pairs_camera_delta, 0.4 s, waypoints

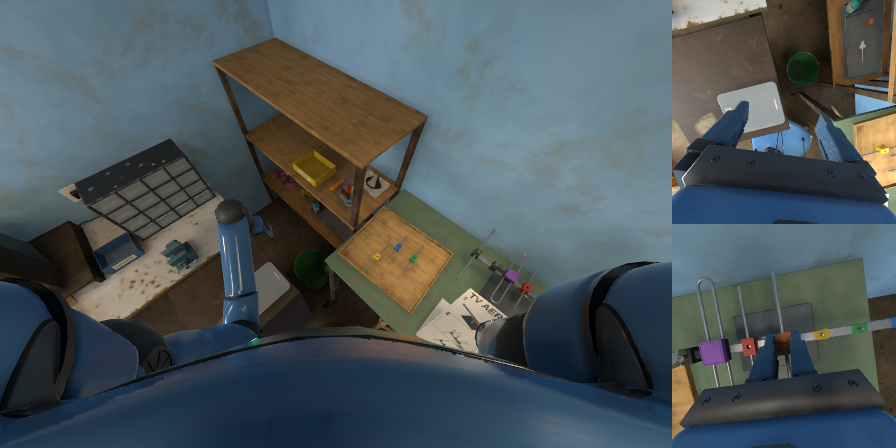R 747 251 759, 30 22 93, 70 61 -37, 21. L -285 49 806, -3 36 93, 94 -32 15, 94. Base. Camera 955, 0 -51 -86

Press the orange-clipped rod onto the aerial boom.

R: position x=+0 y=+8 z=+14 rotation rx=+0.5 ry=-0.4 rz=+0.3 grip=-21 | L: position x=+0 y=+0 z=+0
